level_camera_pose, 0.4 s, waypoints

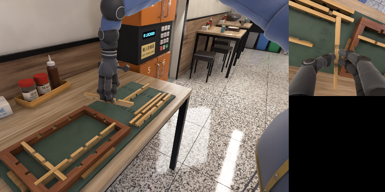R -137 387 650, -3 100 -8, -33 -8 -94, 6, tips 0 -15 176, 15 13 178, -15 14 178. Base. Camera 489, 2 50 86, 100 -4 0
R466597412497600492467492406006t500500500i500500500m500500500 B500500500

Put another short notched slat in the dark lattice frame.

R459597401503600492530492405000t500526485i500479490m500480491
